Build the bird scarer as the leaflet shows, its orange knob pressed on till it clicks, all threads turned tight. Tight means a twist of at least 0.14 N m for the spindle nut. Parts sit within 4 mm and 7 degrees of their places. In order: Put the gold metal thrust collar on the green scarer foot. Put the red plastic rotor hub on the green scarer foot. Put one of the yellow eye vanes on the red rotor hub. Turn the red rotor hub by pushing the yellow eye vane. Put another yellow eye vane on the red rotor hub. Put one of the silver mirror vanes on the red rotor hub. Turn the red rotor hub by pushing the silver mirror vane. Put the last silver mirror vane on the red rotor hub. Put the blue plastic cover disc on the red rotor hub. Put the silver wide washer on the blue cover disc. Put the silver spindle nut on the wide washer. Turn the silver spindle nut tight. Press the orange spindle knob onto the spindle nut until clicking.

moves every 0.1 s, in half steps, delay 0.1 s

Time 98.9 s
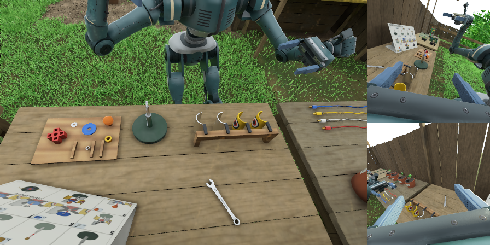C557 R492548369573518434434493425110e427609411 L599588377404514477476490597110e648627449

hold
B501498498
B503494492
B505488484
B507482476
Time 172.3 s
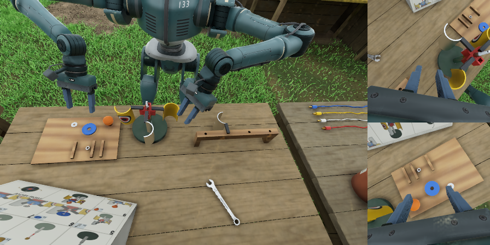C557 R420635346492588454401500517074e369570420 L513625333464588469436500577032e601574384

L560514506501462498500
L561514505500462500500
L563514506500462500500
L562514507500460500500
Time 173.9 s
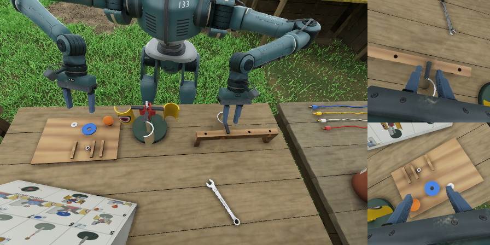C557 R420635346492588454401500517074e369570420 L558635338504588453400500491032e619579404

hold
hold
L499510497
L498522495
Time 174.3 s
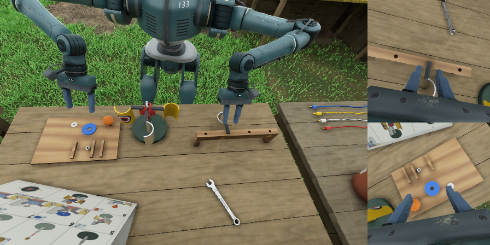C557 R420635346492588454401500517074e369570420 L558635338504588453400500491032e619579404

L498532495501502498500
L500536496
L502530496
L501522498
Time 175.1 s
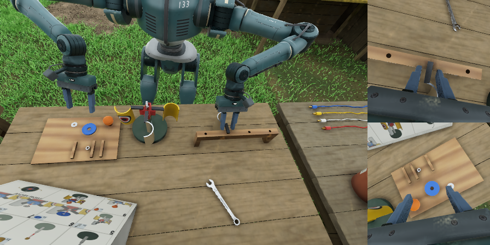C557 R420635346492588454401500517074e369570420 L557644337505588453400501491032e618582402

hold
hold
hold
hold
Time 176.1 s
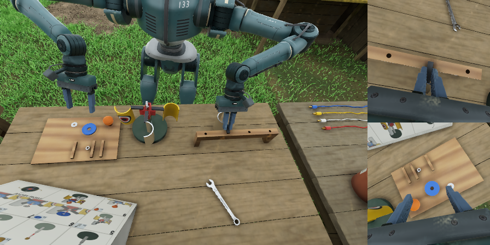C557 R420635346492588454401500517074e369570420 L557643337505588453400501491011e618582403

L476454517
L451454533501502503500e483476480
L432454544e474464468
L420456550500502500500e463466454
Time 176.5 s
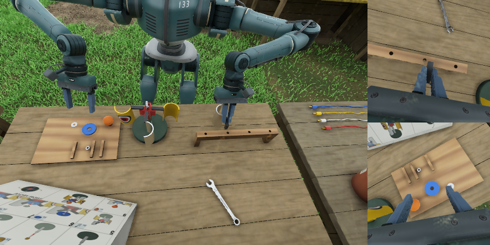C557 R420635346492588454401500517074e369570420 L552634341504588453400500492011e617578401

L418456554e454464449
L418456554500504500500e445458449
L417456551
L412460547
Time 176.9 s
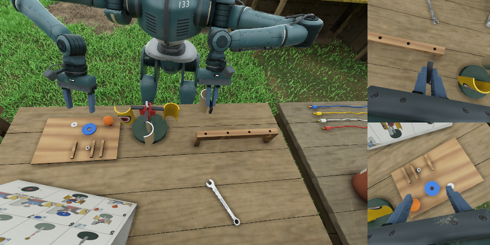C557 R420635346492588454401500517074e369570420 L535624352503588453400500493011e608570391

L407464540502502501500
L402472528502504501500
L397480516e396464453
L395490502500502500500e391472459
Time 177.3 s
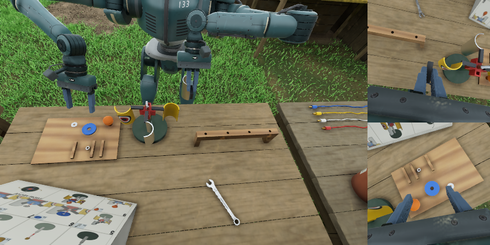C557 R420635346492588454401500517074e369570420 L516616361503588453400500495011e589561379

L394498492500502500500e391484466
L393504485499504502500e395496472
L397508480e403502479
L411518481
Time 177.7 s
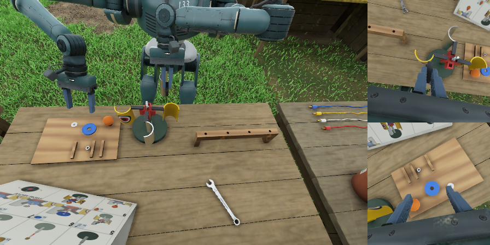C557 R420635346492588454401500517074e369570420 L493615360502588453400501497011e566557372

L431528484500502500500
L463532490
L488528496499502502500
L500516500
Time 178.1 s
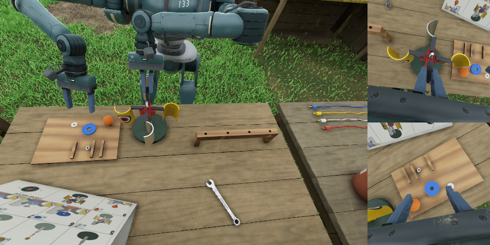C557 R420635346492588454401500517074e369570420 L479620357502588453400501498011e551560369

L503506499
hold
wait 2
L501502498
L501504498
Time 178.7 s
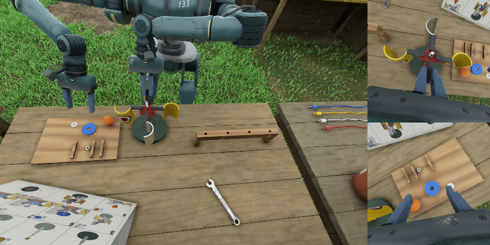C557 R420635346492588454401500517074e369570420 L479623357501588453400500498011e551561369

L502506496
L502508496
L502508496
L502510496
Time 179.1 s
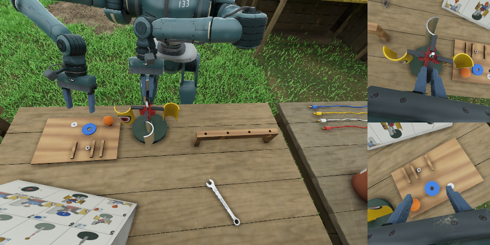C557 R420635346492588454401500517074e369570420 L479624356501588453400500498011e552562368

L501510498
L500510500
L500512500
L501514498
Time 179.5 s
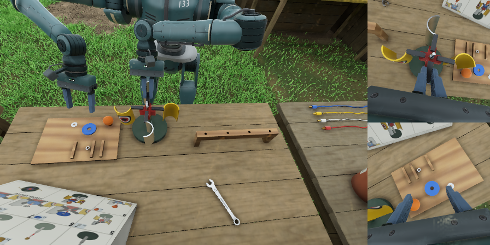C557 R420635346492588454401500517074e369570420 L479626356501588452400500498011e552563368

L501512498
L501510498
L501510498
L500510500
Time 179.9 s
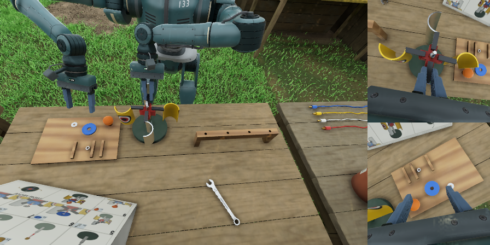C557 R420635346492588454401500517074e369570420 L479628356501588453400500498011e551564368

L500510500
L501510498
hold
L501506498
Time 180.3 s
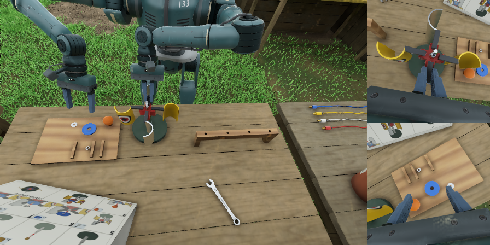C557 R420635346492588454401500517074e369570420 L479630356501588452400500498011e551565367

hold
L500500500
hold
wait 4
R499512497 L501500498500500500515
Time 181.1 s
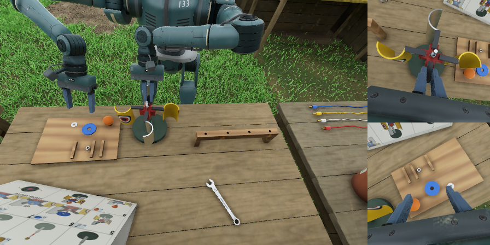C557 R420635346492588454401500517074e369570420 L479630356501588453400500498011e551565367

R498528495 L500498500
R498552490 L501486503
R498570486 L501470507
R497574485 L508448502500502500500
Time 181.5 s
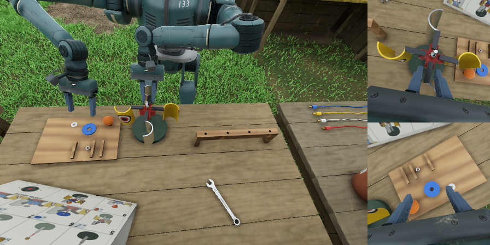C557 R420641345492588454401500517074e369572418 L479629356501588453400500498026e551565368

R496566487e507538479 L522434496500506500500
R497548492 L552448482500508500500
R500530496 L582472468498508499500
L597486461498508499500
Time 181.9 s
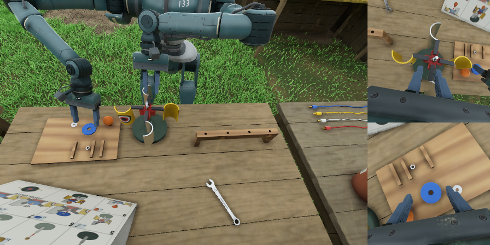C557 R419655342492588454401500517074e371578414 L485618355499588452400500502026e559560370

R500504500 L597486461498510499500
L596486462498510499500
L597486461498508499500
L597486461497508501500e597514553
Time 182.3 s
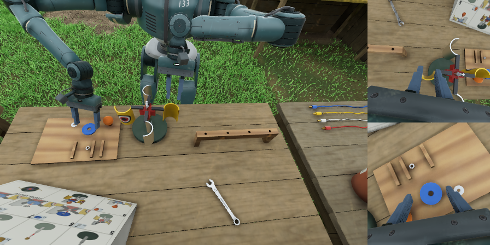C557 R419657342492588454401501517074e371579413 L505615347496587452400500509026e583562375

L595486461498510499500
L588486465498508499500
L577490468500506500500
L555494477500504500500
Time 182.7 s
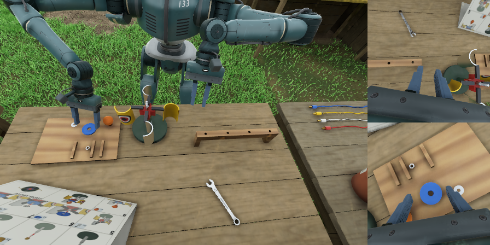C557 R419656342492588454401501517074e371579413 L525611339493587451401500515026e601566386

L534496486500504500500
L514496494
hold
L500500500
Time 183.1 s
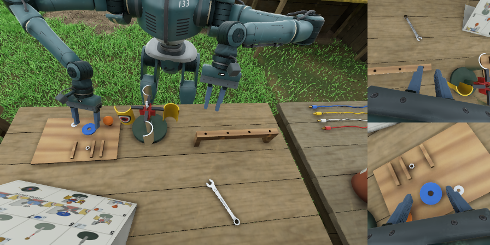C557 R419656342492588454401501517074e371579413 L533610335491587451402500518026e608569392

hold
hold
R498506495
R496514491
R496522491
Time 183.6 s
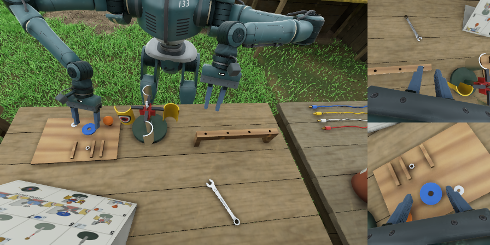C557 R419657341492588454401500517074e371579413 L533610335491587451402500518026e608569392

R495526493
R497524496502500501500
R498518499
R500510500
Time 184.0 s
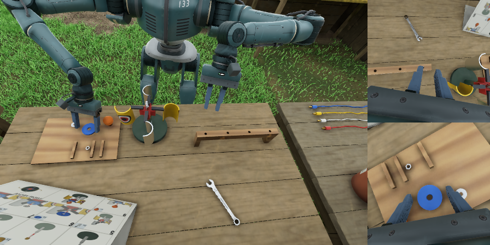C557 R418662340492589454401500517074e372581411 L533610335491587451402500518026e608569392

hold
hold
R500502500500500500460
R500502500500500500460
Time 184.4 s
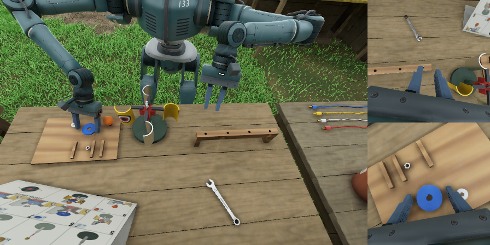C557 R418663340492589454401500517074e372582411 L533610335491587451402500518026e608569391

R500502500500500500460
R500502500500500500460
R500502500500500500460
R500502500500500500490
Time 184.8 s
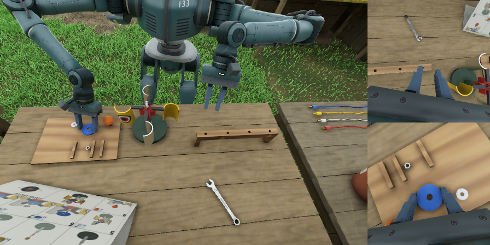C557 R418663340492588454401500517053e372582411 L533610335491587451402500518026e608569391

R500502500500500500490
R500502500500500500490
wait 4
R500484500
R500464500
R503434499500492500500e493468517
R511414506500486500500
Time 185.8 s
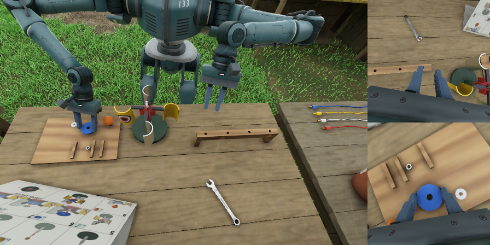C557 R418659340492588454401500517053e371581412 L533610335491587451402500518026e608569391

R534414527500480500500
R556428547500478500500
R570444561500478500500
R578452568501480498500e503476504
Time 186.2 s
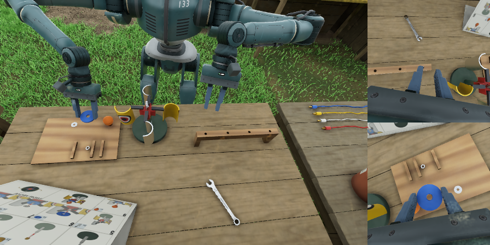C557 R425643345498588453400500504053e369574417 L533610335491587451402500518026e608569391

R583456566501480498500e512470490
R589456558500478500500e523466474
R595454538500478500500e536462458
R600452521501478498500e550454447
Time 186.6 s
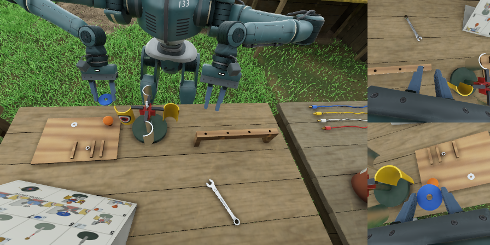C557 R442633359505588453401500488053e372568415 L533610335491587451402500518026e608569391

R602450499501478498500
R601450483500478500500
R593454477500480500500
R583460475498482499500
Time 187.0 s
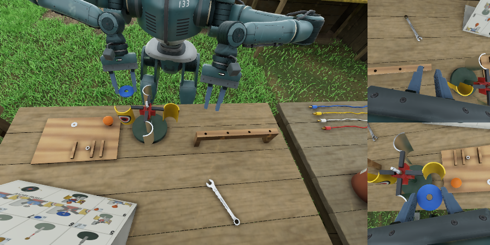C557 R463623360512588455404500473053e384559403 L533610335491587451402500518026e608569391

R561470482499488497500
R538482488501492498500
R516492495
hold
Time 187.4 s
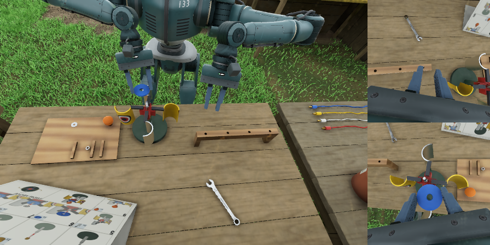C557 R476616357517588457407500463053e394556396 L533610335491587451402500518026e608569391

hold
hold
hold
R505502487e509494496
R510504472
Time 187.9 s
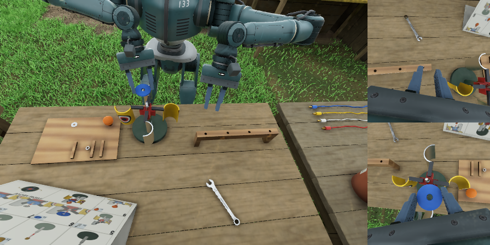C557 R477616357517588457407500463053e394556396 L533610335491587451402500518026e608569391

R518508457499500502500
R519514451
R514518464497500501500
R507522483
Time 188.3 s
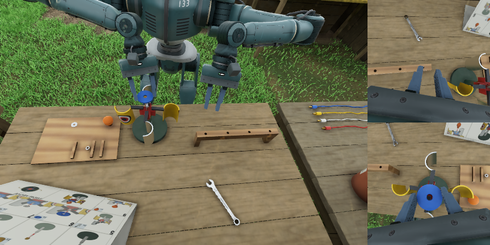C557 R480618349517589457407499463053e399556392 L533610335491587451402500518026e608569391

R500522496
R501520498
R500512500
hold
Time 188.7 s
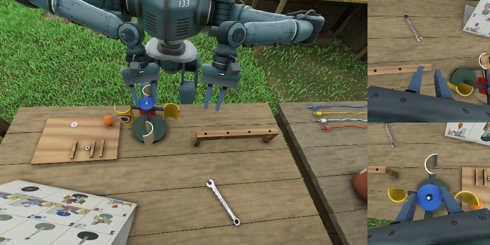C557 R481622346517588456407499463053e400559390 L533610335491587451402500518026e608569391

hold
hold
R500502500
R500506500
R500508500
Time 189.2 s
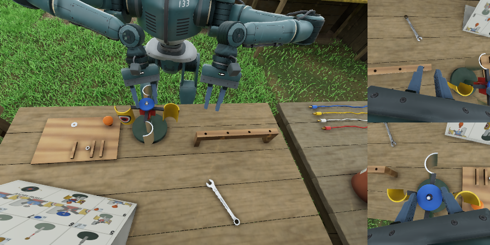C557 R481623346517588456407499463053e400559390 L533610335491587451402500518026e608569391

R500510500
R500510500
R500510500
R500510500
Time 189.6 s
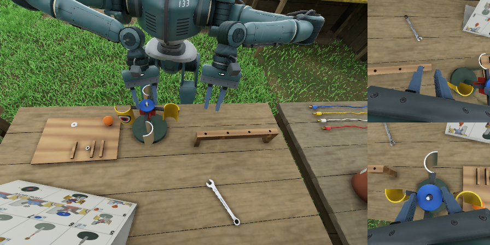C557 R481625346517588456407499463053e400560390 L533610335491587451402500518026e608569391

R500510500
R500510500
R500510500
R498506499
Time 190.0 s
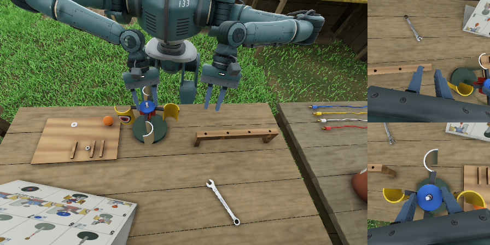C557 R481627347517588456407499463053e400561389 L533610335491587451402500518026e608569392

hold
hold
R500500500
hold
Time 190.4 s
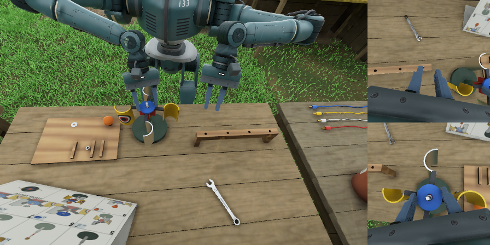C557 R481627347517588456407499463053e400561389 L533610335491587451402500518026e608569391

hold
hold
R500500500500500500515
hold
hold
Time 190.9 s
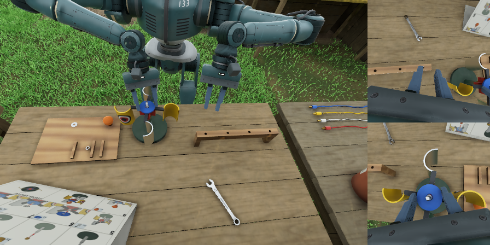C557 R481627347517588456407499463054e400561389 L533610335491587451402500518026e608569391

hold
R499496502
R497486505
R494470512
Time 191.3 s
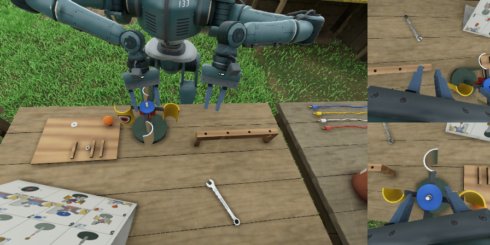C557 R481627347517588456407499463068e400561389 L533610335491587451402500518026e608569391

R487452520
R470450523500506500466
R438468511500516500500
R411490497503522499500
